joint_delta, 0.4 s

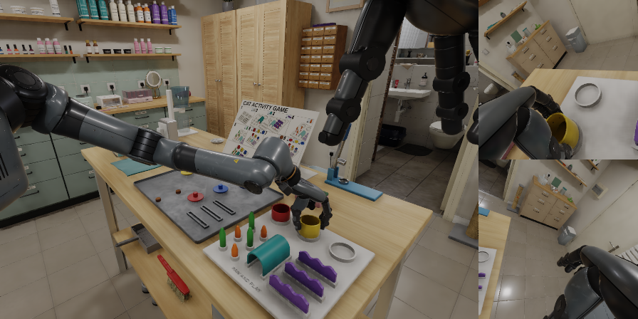R joints 89 67 -54 84 -103 85 -144, 649 -169 1264, 0 -1 -100, 100 0 0, 96, tips 17 -13 122, 29 106 123, 6 107 125, -18 107 121. L joints 45 35 -45 79 27 -65 50, 737 171 912, 0 -1 -100, -100 -7 0, 45, tips 16 -18 123, 26 -78 125, 6 -79 125, -14 -43 56. Torso joints 700. Camera 493 -353 1319, 11 92 -38, 99 -12 -1

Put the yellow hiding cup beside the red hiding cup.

R499500500499500499499500 L499496497492499506499485t506465490i499519496m500520494r500501501
